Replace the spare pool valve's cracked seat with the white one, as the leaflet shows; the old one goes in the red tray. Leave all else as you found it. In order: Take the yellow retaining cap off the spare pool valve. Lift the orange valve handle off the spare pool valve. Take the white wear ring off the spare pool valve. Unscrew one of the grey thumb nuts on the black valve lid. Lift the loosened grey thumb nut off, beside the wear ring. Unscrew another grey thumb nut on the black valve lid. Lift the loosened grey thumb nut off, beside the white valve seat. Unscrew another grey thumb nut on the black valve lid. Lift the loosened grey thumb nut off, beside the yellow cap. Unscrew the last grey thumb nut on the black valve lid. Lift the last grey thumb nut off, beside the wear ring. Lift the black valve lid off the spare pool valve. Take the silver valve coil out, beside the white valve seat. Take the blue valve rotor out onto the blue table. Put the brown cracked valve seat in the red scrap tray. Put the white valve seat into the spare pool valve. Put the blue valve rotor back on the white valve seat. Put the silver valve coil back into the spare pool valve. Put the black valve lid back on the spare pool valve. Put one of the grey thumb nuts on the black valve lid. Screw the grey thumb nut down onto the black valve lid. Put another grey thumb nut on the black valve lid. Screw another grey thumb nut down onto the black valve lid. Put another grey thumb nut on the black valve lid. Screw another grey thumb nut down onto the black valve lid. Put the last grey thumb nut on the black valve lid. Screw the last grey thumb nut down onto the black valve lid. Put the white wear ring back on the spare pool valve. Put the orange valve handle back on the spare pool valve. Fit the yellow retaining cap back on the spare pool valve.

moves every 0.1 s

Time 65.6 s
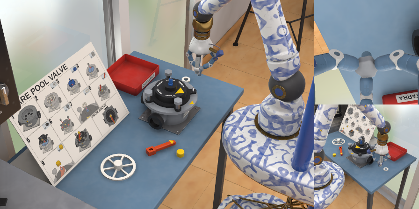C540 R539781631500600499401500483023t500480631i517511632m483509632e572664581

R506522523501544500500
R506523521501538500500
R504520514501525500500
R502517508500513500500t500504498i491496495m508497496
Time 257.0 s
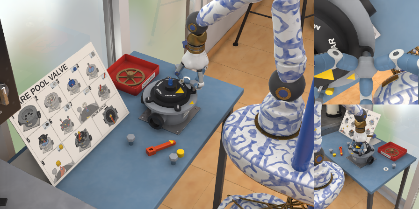C540 R531770593500600500598500482024t500479631i517509631m483509631e586656562

hold
hold
R499499500t500505498i493495496m507496496
R499501500500499500500t500502499i498498499m502498499
Rt500499500i501500500m499500500
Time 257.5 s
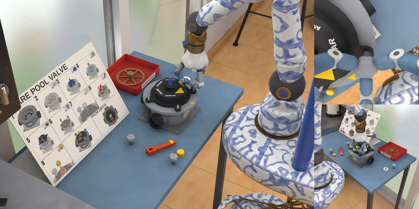C540 R531770593500600500598500482025t500479632i518510632m483509632e586656562

R500500500500495500500t500498500i501500500m499500500
R500500500500475500500t500498500i501501500m498501500
R500501500500454500500t500497500i502501500m498501500
R500501500500445500500t500498500
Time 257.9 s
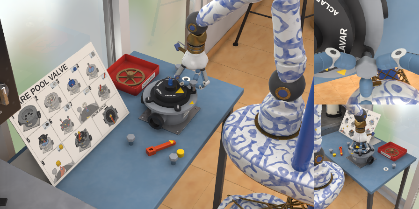C540 R531770593500600500596500529030t500476632i520511632m480510632e586656563

R500500500500443500500
R500499500500443500500i501501500m498501500
R500499500500443500500i501501500m498502500
R500500500500443500500t500500501i501501500
